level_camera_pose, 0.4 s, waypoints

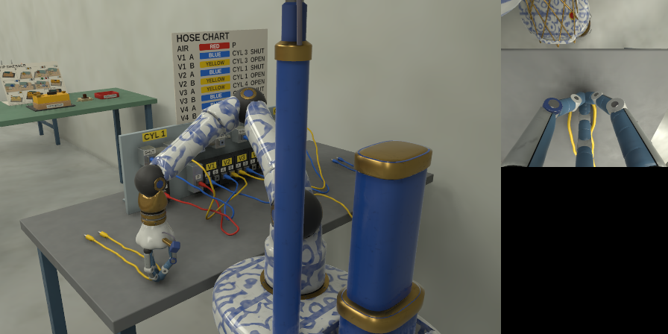R -232 630 983, 0 100 -1, -98 0 -20, 0, tips 0 -5 147, 5 3 147, -7 4 147. Base. Camera 647, 0 33 94, 100 0 0
R442657496500600499402500480000t500500500i500500500m500500500 B500500500

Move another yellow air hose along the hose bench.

R442658496500600499402500480057t500468500i527516499m474515498
